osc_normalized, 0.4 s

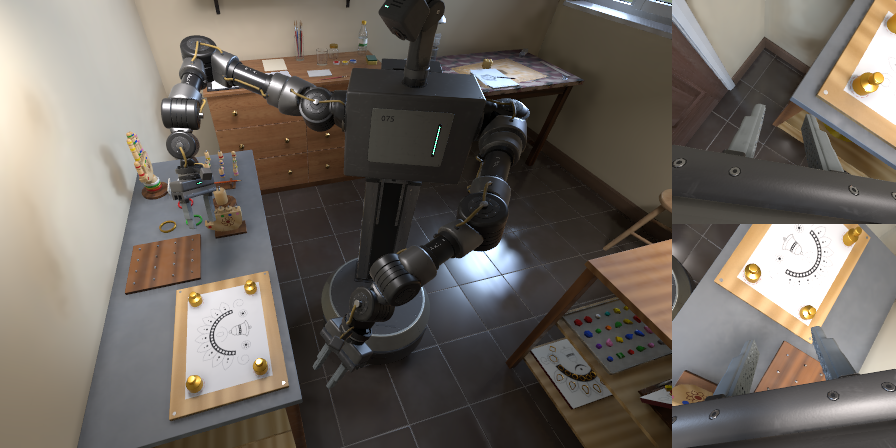R 355 -552 222, 45 19 -87, 86 -36 36, 59. L 682 -159 99, 42 -42 -80, -71 -70 0, 42. Base. Camera 989 -110 883, -71 -7 -70, -12 99 1

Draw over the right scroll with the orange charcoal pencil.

[-0.349, -0.071, 0.004, 0.265, 0.140, -0.348, -0.07, 0.000, 0.000, 0.000, 0.000, 0.000, 0.000, 0.24, 0.000, 0.000, 0.000]
